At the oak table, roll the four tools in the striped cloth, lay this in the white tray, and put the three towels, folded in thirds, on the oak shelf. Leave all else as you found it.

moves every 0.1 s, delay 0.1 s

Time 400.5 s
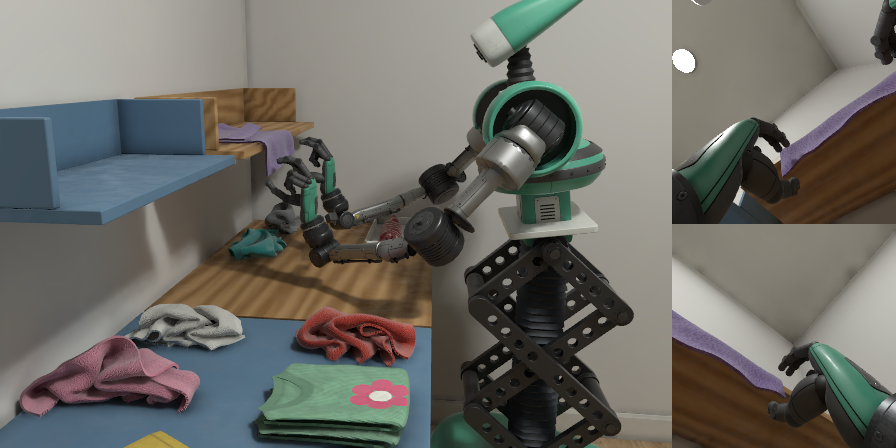C514 R474558678414450513549413493048t515515624i524578625m506578625r490540566l479539559e576585712 L464561622414450513451587508047t515484624i523422625m506422625r490460566l478461559e549584558

R490492502500500500500 L490492502500500500500
R495491501 L495491501
R498491500 L498491501
R500494500 L500494500
hold
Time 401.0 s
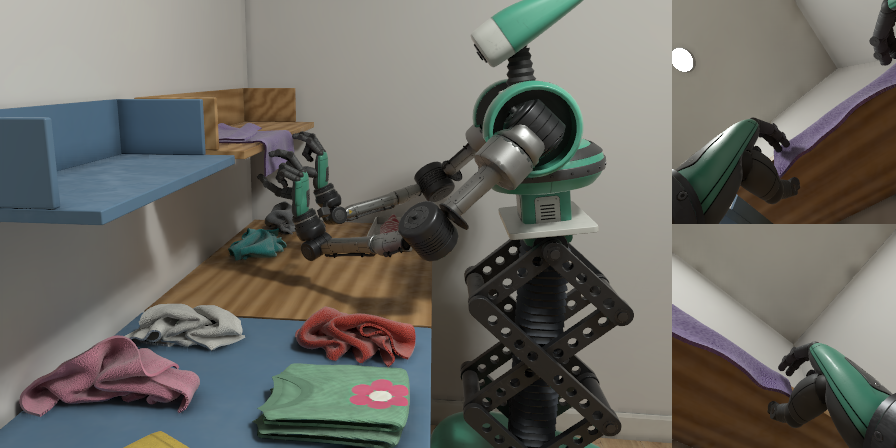C514 R470554679415450513550413493048t515515624i524578625m506578625r490540566l479539559e572583710 L460556623414450513451587508047t515484624i523422625m506422625r490460566l478461559e546582560

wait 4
Rt500503500i500498500m500498500 Lt500497500i500502500m500502500
Rt500506500i500495500m500495500 Lt500494500i500505500m500505500
Li500505500m500505500
Rt500505500i500495500m500495500 Lt500496500i500505500m500505500
Rt500504500i500495500m500495500 Lt500497500i500505500m500505500
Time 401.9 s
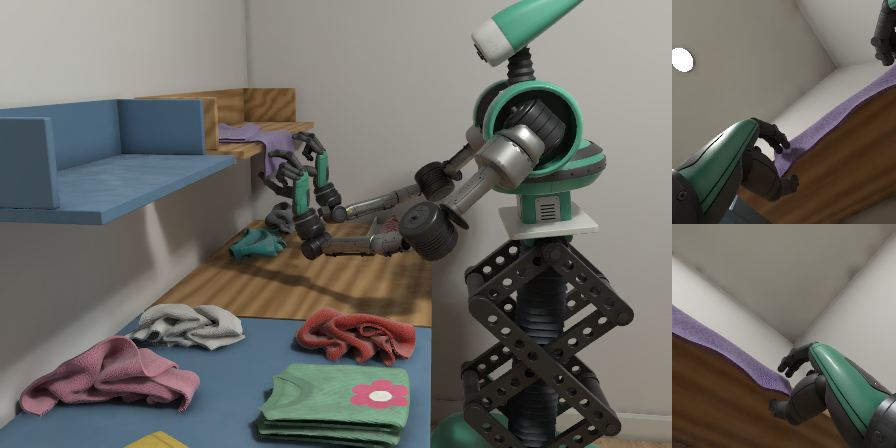C514 R470554679414450513549413493039t515520624i524574625m506574625r490540566l479539559e572583711 L460556623414450513451587508038t515480624i523426625m506426625r490460566l478461559e546582560

Rt500504500m500495500 Lt500497500i500505500m500505500
Rt500504500i500496500m500495500 Lt500497500i500505500m500505500
Rt500504500i500496500m500495500 Lt500496500i500505500m500505500
Rt500504500i500496500m500495500 Li500505500m500505500
Rt500504500i500496500m500495500 Lt500496500i500505500m500505500
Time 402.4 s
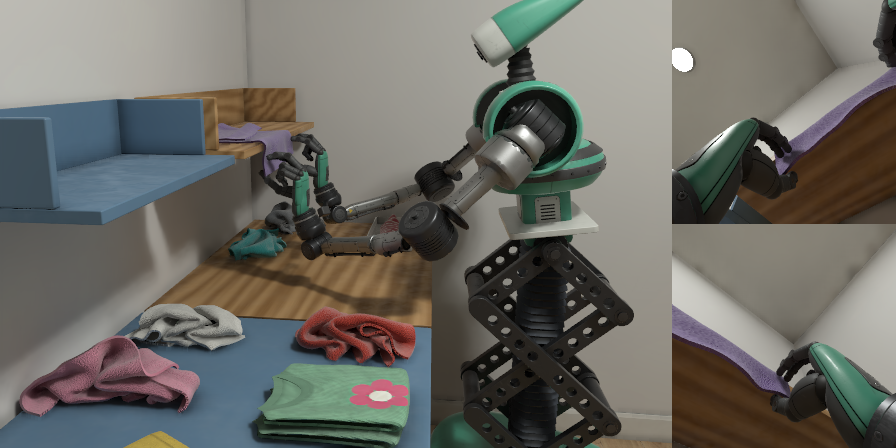C514 R470554679414450513549413493026t515526624i524568625m506567625r490540566l479539559e572583711 L460556623414450513451587508026t515475624i523434626m506434625r490460566l478461559e546582560

Rt500504500i500496500m500495500 Lt500496500i500506500m500505500
Rt500504500i500496500m500495500 Lt500496500i500506500m500505500
Rt499504500i500495500m500495500 Lt500496500i500506500m500505500
Rt499504500i500495500m500495500 Lt500496500i500506500m500505500
Rt500505500i500495500m500495500 Lt500496500i500506500m500505500
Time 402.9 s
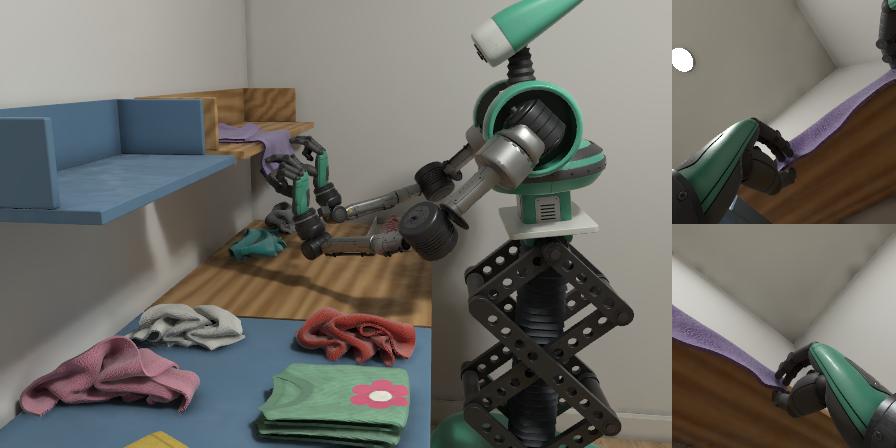C514 R470554679414450513549413493015t516531624i524562625m506560625r490540566l479539559e572583711 L460556623414450513451587508014t515470624i524442626m506441625r490460566l478461559e546582560

Rt500505500i500495500m500495500 Lt500496500i500506500m500505500
Rt500505500i500495500m500495500 Lt500495500i500507499m500506500
Rt500505500i500495500m500495500 Lt500495500i500506498m500506499
Rt500506500i500495500m500494500 Lt500494500m500506499
Rt500507500i500494500m500493499 Lt500493498i499504499m500504498
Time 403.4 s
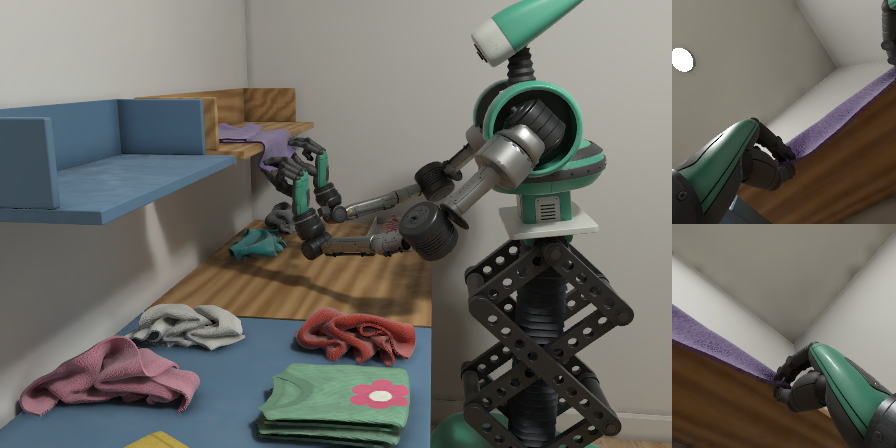C514 R470554679414450513550413493002t515537625i524554626m507553626r490540566l479539559e572583711 L460556623414450513451587508002t515466625i525450626m506448626r490460566l478461559e546582560

Ri499494498 Lt502479492i496510496m499510494r500500498l501499499
Rt501517494i497492497m498490495r500500499l500500499 Lt504467485i494516493m498517490r500500497l501499497
Rt503532487i495487494m497483490r500500497l500500497 Lt505462481i493518491m498519489
R500499500t505543479i494483492m497478486 Li494518491r500500497l501500497
Rt506543479i495483492r500500497l501500497 Lm498518489r500500497
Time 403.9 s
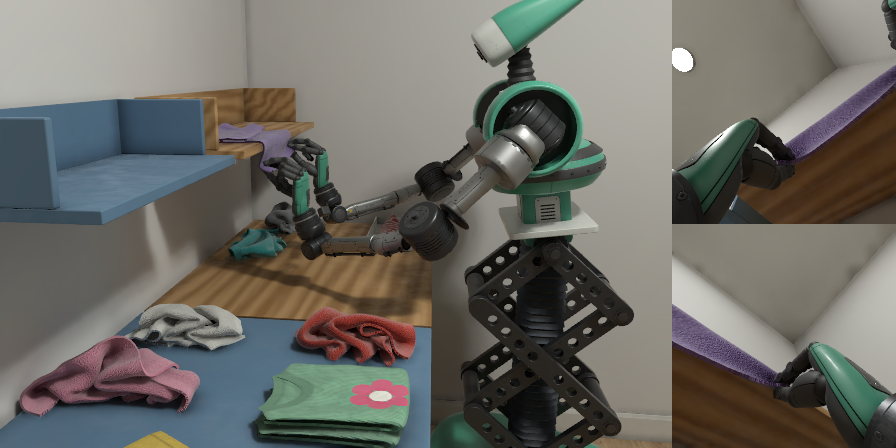C514 R470554679414450513550413492000t514537626i523549625m506551627r490540565l479539558e572583711 L460556623414450513451587508000t515464625i524452625m506449626r490460563l479460557e546582560

Rr500500497l501501498 Ll500500498
Ri494484492l501501498 Lt504465482r500500497l500500498
Rr500500497l500500498 Ll500500498
Rl500500498 Lr499500497l500499498
Rr500501497l500500498 L501499500r499499498l500499498
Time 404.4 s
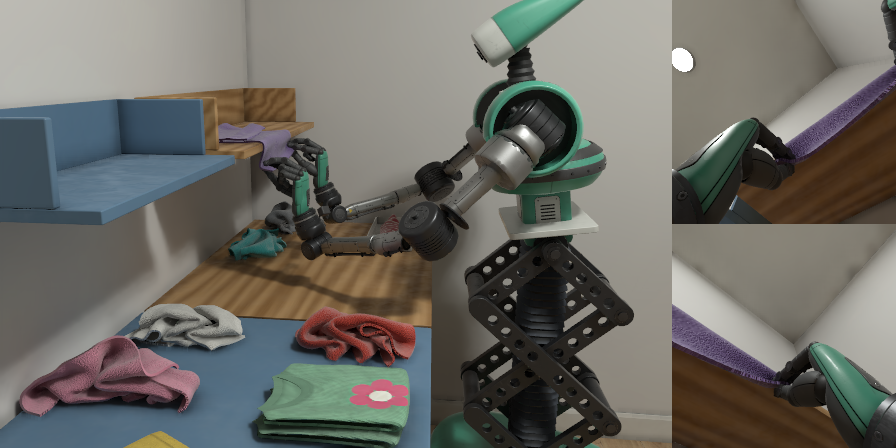C514 R470554679414450513550413492000t515539626i525549625m506551627r490540561l479540554e572583711 L460556623414450513451587508000t515463624i524452625m506449626r491460559l479460553e546582560

R503498500499500497500l500501498 L504497499500500497500
R506495500499500494500r500501498 L508494498499500494500r500499499l500499499
R510490499499500490500r500501498l500501499 L515488497498500490500r500499499
R513487499498500487500l500501499 L520484496498500487500l500499499
R513485499497500485500r499501499 L521482497498500485500r500499499
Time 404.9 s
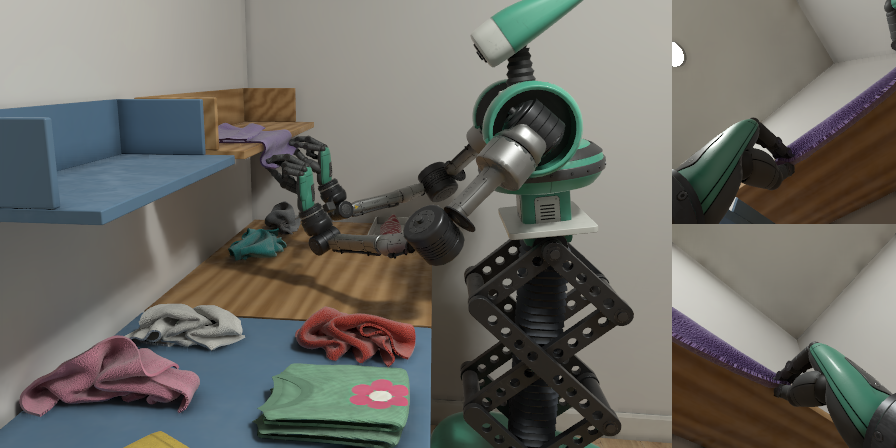C514 R472552679411457514542410494000t514539626i525549625m506551627r490541557l478541552e577584715 L463554622410458514458591506000t515463624i524452625m506449626r490459557l478459551e550583553

R511484499497500484500r499501499 L518481497498499484500r500498499
R507484499498500484500r500502499 L513480498498500484500
R504483499498499484500 L508480499498500485500
R503482500497499484500 L506479499497500485500
R502482500497500484500 L505479499497500484500
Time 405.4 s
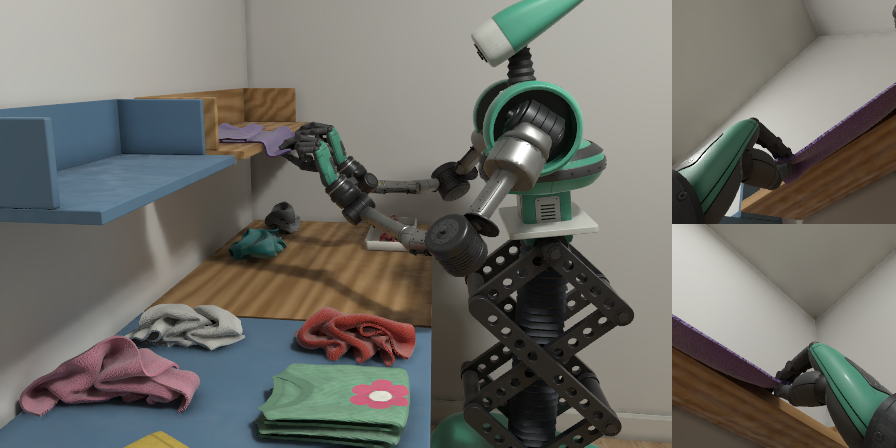C514 R476545678402485515515401498000t515539626i525549625m506551627r490543556l478542551e587585723 L471546621402485515486599502000t515463624i524452625m506449626r490457556l478458551e557585541

R500481500498500484500 L503479498498500484500
R497480500498500484500 L500478499498500485500
R494479501498500484500e487489504 L495478500498499485500
R490479501497500484500e481484505 L491479500498499484500
R488479501497500483500 L488479500498500483500
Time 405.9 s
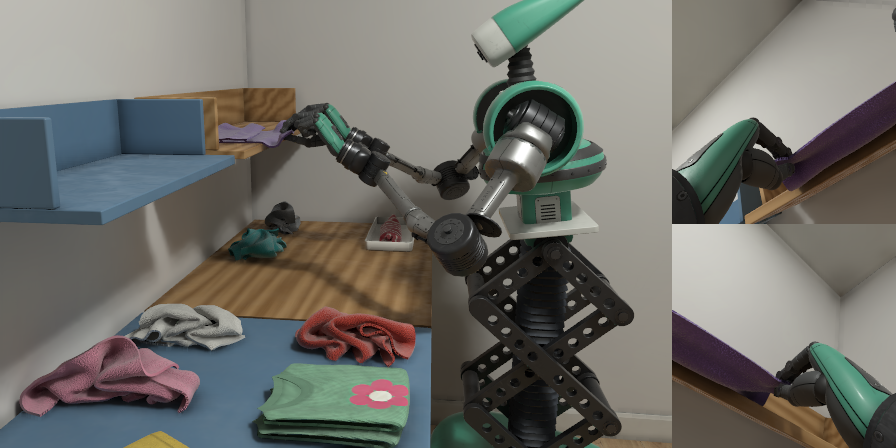C514 R476537678402511515489401502000t515540626i525549625m506551627r490543556l478542551e586583724 L472536621402511515511599498000t515463624i524452625m506449626r490457556l478458551e557583540

R488478500497500483500 L488479500498500483500
R488478500498499484500 L488479500498500484500
R488479501498499484500 L487480501497500484500e475475509
R484482502498500483500 L484483502497500484500e475474511
R478485502497500483500 L479486502498500484500e477475514
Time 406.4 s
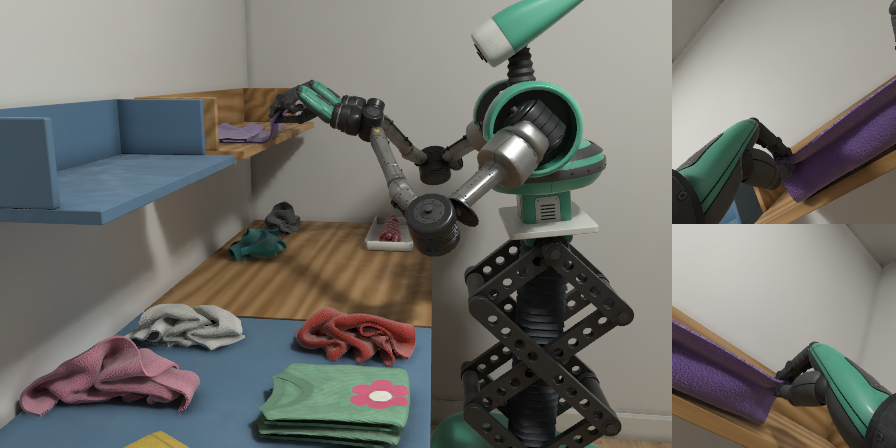C514 R469525679410542514459409506000t515540626i525549625m506551627r490543556l478542551e573571725 L465526621410542514542591494000t515463624i524452625m506449626r490457556l478458551e545574544

R474487502497499484500 L475488501498500483500
R473488502497499484500 L474488502498500483500
R473489503498500484500 L474489502498500484500
R473490503498500484500 L474490502498499485500
R472495503497500485500 L473495502498499485500
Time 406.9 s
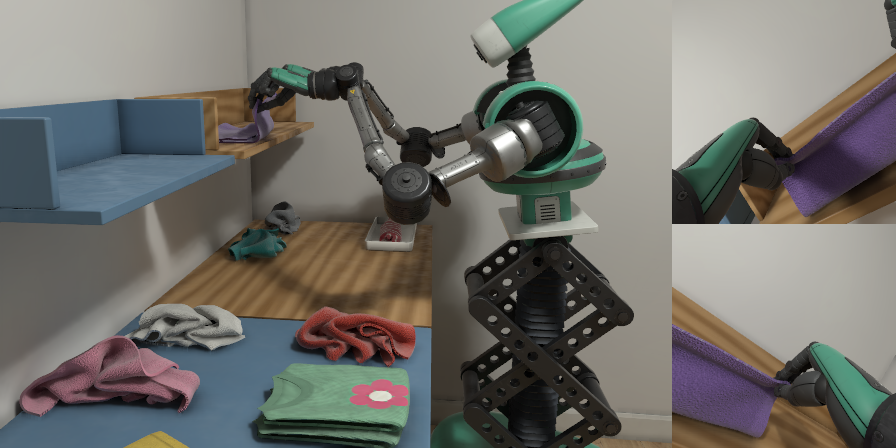C514 R456519680427567511434426510000t515540626i525549625m506551627r490543556l478542551e558557718 L454520622427567511566574489000t515462624i524452625m506449626r490457556l478458551e534560553

R471501503497500486500e483472483 L472501502498500486500
R471506503498500486500 L472505502498500486500
R471508503498500487500 L472507502498499487500
R473511503498500489500 L474510502499499488500
R474514503498500490500 L475513502499500490500
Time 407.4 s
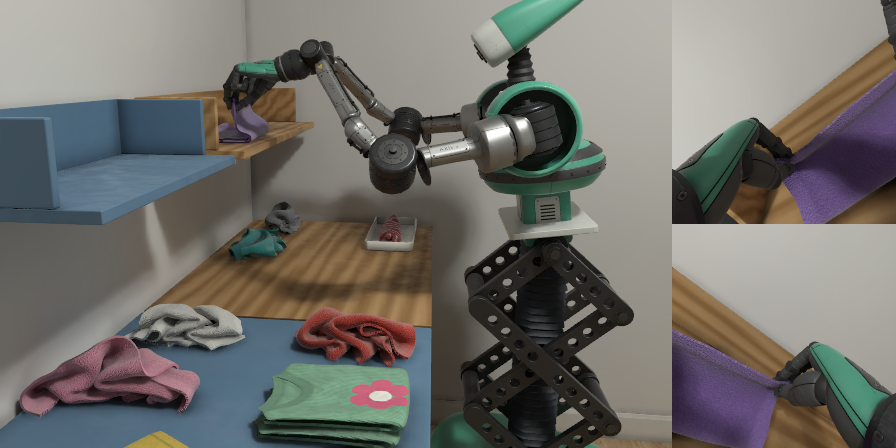C514 R444520681445583508418444512000t514540626i525549625m506551627r490543556l478542551e549542708 L441521624445583508582556487000t515462624i524452625m506449626r490457556l478458551e528547564

R476517503498501492500 L476516502499500491500
R477518503499501493500 L477518502499499492500
R478521503499500495500 L478519501499499493500
R480520503499500496500 L479519501499500495500
R484517503 L484516501499500496500
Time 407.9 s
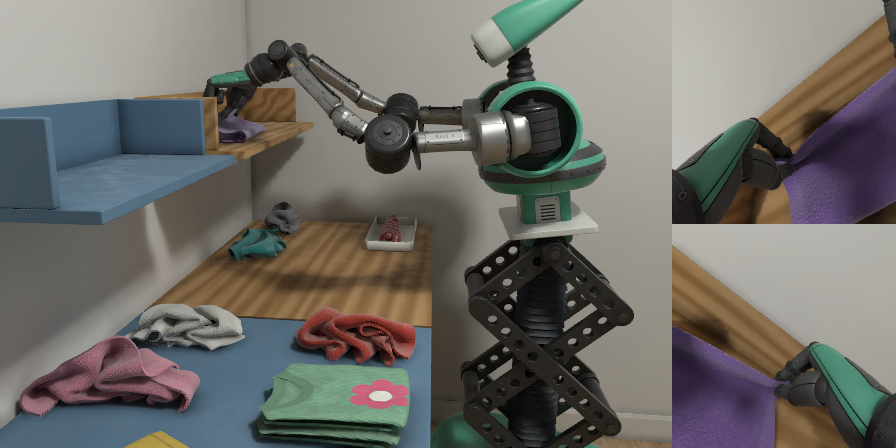C514 R430529683460592506409460513000t514540626i525549625m506551627r490543556l478542551e545533697 L428529625462592506591538486000t515462624i524452625m506449626r490457556l478458551e526539574

R489512502500501499500 L490512500499499497500
R495507501 L495506499
hold
R500500500500500500500
R500500501
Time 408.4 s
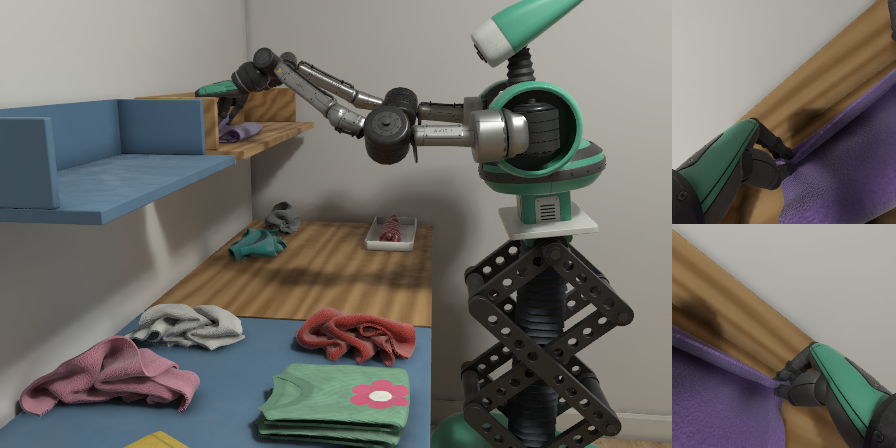C514 R425535683463593505408462514000t514540626i525549625m506551627r490543556l478542551e544529692 L423535625466594505593534486000t515462624i524452625m506449626r490457556l478458551e526536578

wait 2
L500500500
R501499500 L501499500
R502498500 L503497500
R503496500 L505495499
R504494500 L507492498
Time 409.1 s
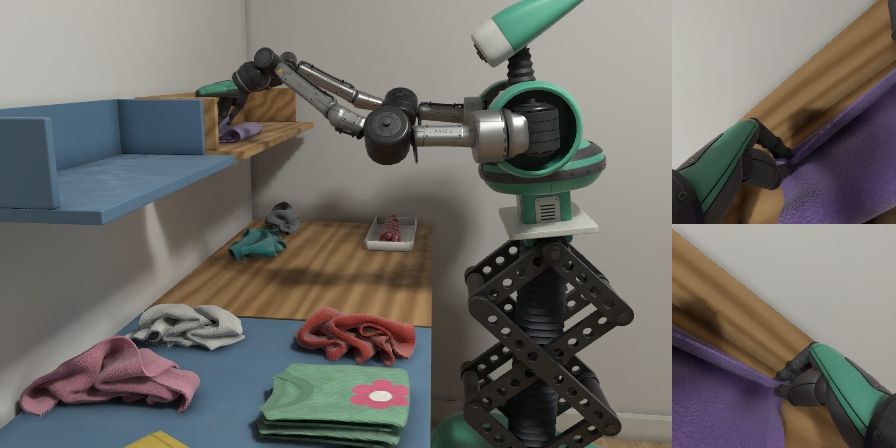C514 R426534683463593505408462514000t514540626i525549625m506551627r490543556l478542551e544530692 L424534625466594505593534486000t515462624i524452625m506449626r490457556l478458551e526536578

R506494500 L509491498
R506494499 L509491499
R505496500 L508494499
R504500500 L507500499
R503504500 L506506499
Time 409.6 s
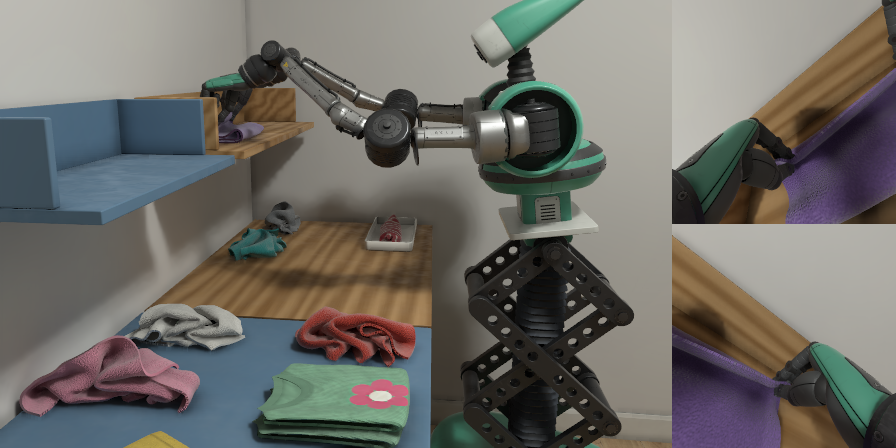C514 R428532683463593505408462514000t514540626i525549625m506551627r490543556l478542551e544531694 L428531625466594505593535486000t515462624i524452625m506449626r490457556l478458551e526537576

R501505500 L504507499
R501503500 L502505499
R501501500
L501501499
hold
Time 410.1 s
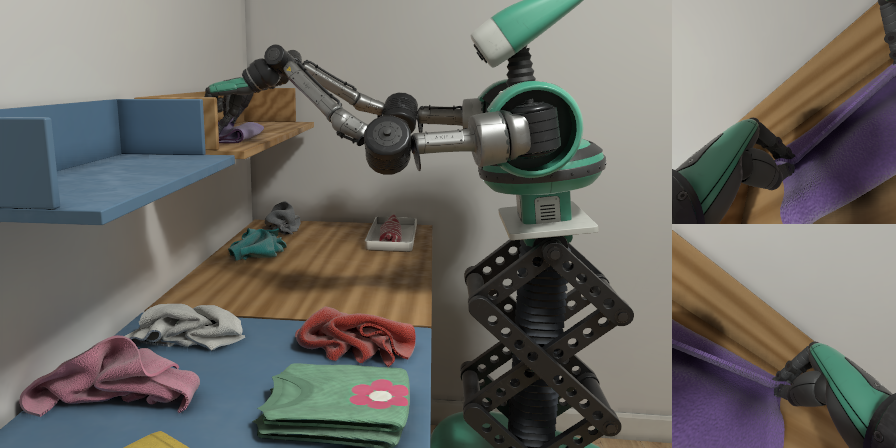C514 R429534683463593505408462514000t514540626i525549625m506551627r490543556l478542551e545533695 L429533624466594505593534486000t515462624i524451625m506449626r490457556l478458551e526541574

R500500500
Rt505536482i494485493m498481488r499499501 L499500500t504469485i495515493m498516490l500500501
R499500501t503518492i498498498m500495494r499500503l500500502 L497500500t502485493i499501498m499503495r500502504l501502502
R498499501t501493498i500515501m500513498r500496506l501498506 L496500501t500506499i501485500m500486499r500504505l501502504
R498499500t500482499i499519501m500520499r500498508l501498505 L496499501t500516501i501480501m500480500r500502508l501502507
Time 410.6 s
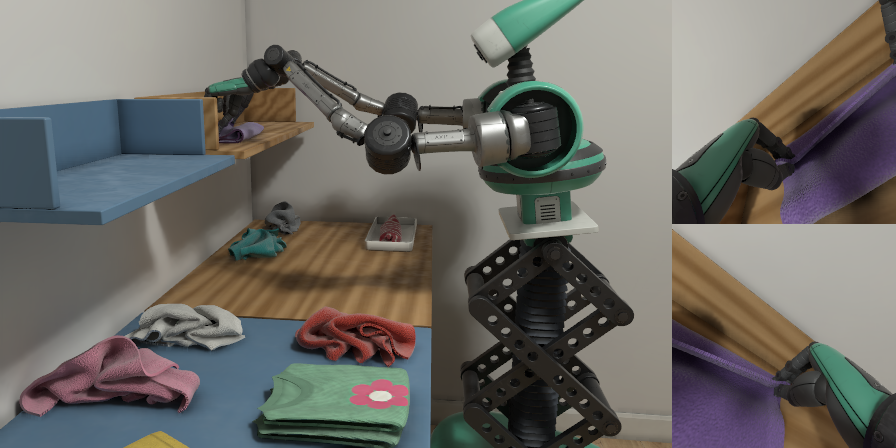C514 R429534683463593505408462514000t515540625i525550625m507552627r490543557l478542551e545533695 L429533624466594505593534486000t515462624i524450626m506449625r490457557l478459552e526540574

R498498500t500479499i499520499m499519499l500499503 L496498501t500519502i499480500m500480501r500501506
R498497500t499485500i499512499m500510500r500500504l500500502 L496497501t499512501i499488499m500490500r500499504
R498496500t500495500i499505499m500502499 L496495501i499496499r500500502l500500502
R498494499t500500501i499500500m500499500l500500502 L497493501m500501500
R499490499i500499500 L498490500i500501500
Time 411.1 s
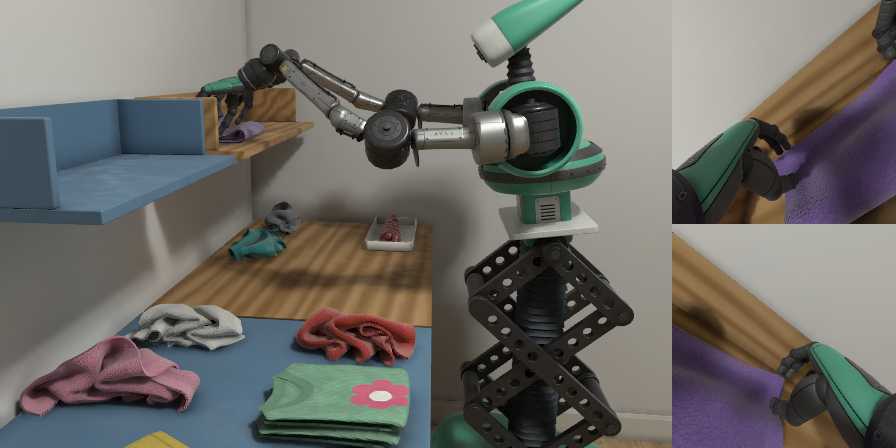C514 R427533683463593505408462514037t515521624i524572625m506573625r490540565l478540557e544531693 L427533625466594505593534486035t515478624i524428625m506428625r490460565l479461559e526538576

R500485500t500501500 L500486500
R502481500 L503481500t500499500
R504478499l501499501 L507478499
R510478498 L512477498e500491494
R518480498 L518479497
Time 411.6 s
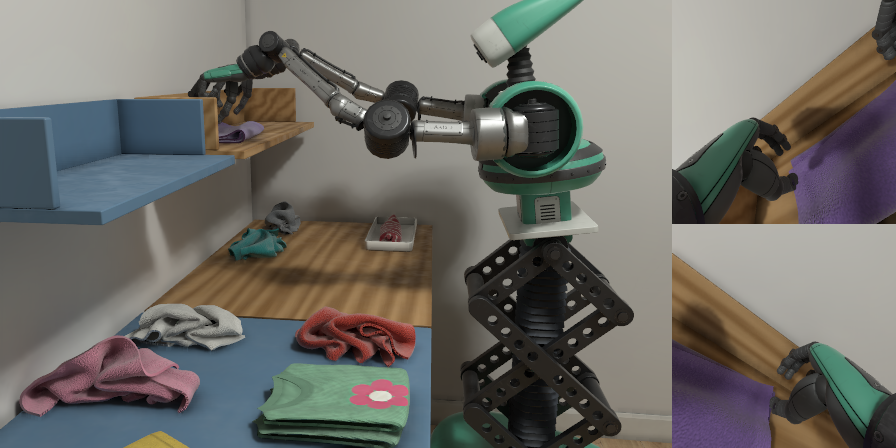C514 R427526683463593505408462514035t515522624i524572625m506572625r490540566l478540559e544524691 L427526625466594505593534486034t515478624i524428625m506429625r490460566l479461559e526532578

R525483497 L522483497
R529486497 L524487497
R525491497 L520491498
R514496498e503504511 L510495498
hold
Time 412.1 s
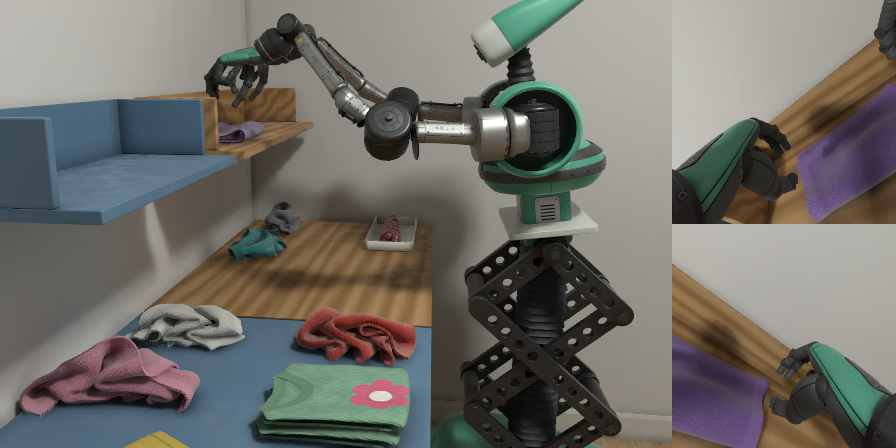C514 R439517682462592505409462514035t515522624i524572625m506572625r490540566l479539560e545530699 L438517623466594505593535486034t515478624i524429625m506429625r490460566l479461559e526533572

hold
hold
hold
hold
L501498500
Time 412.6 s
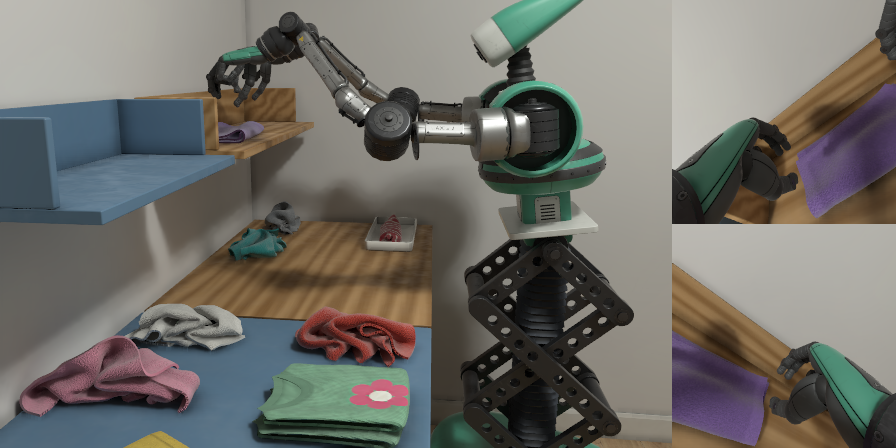C514 R440517681463593505408462514035t515522624i524572625m506572625r490540566l479539560e546529700 L438516623466594505593534486034t515478624i524429625m506429625r490460566l479461559e526533572

hold
hold
hold
R495505495501500502500 L506500496501501500500
R490510488501500505500 L513499491501503501500
R484516481501500508500 L519499485500504502500
